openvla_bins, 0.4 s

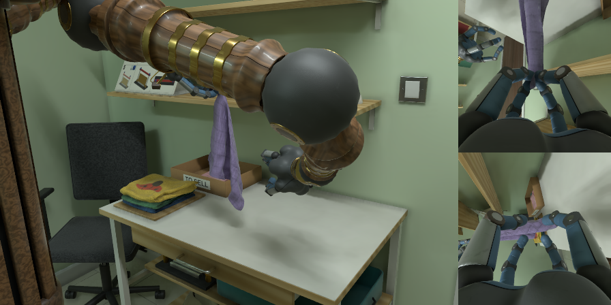R 147 54 1119, -16 8 98, -62 77 -16, 49, tips 0 -34 179, 35 0 179, 0 34 179, -35 0 179. L -47 -192 1221, 73 63 26, -55 32 77, 2, tips 0 12 175, 11 0 174, 2 -10 174, -10 2 174. Base. Camera 617, -4 -96 -28

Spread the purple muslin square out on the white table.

128 128 128 128 128 128 64 128 128 128 128 128 128 128 128 128 128 128 128 128 128 128 128 128 128 0 128 128 128 128 128 128 128 128 128 128 128 128 128 128 128
